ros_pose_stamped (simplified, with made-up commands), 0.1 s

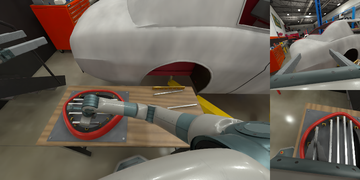R 468 207 89, 14 42 -90, 95 -31 0, 11. L 674 256 545, 73 -68 -7, -68 -73 -1, 128. Base. Camera 129 -20 732, 60 -19 -77, -30 -95 0
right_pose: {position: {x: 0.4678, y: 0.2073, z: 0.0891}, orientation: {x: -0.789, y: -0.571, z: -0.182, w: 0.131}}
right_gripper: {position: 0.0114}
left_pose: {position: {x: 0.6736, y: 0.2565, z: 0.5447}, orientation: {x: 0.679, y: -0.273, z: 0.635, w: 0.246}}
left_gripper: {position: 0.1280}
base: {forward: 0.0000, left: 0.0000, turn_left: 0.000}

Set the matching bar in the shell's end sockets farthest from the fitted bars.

right_pose: {position: {x: 0.4683, y: 0.2064, z: 0.0787}, orientation: {x: -0.789, y: -0.571, z: -0.183, w: 0.131}}
right_gripper: {position: 0.0002}
left_pose: {position: {x: 0.6734, y: 0.2563, z: 0.5449}, orientation: {x: 0.680, y: -0.273, z: 0.635, w: 0.245}}
base: {forward: 0.0000, left: -0.0001, turn_left: 0.000}
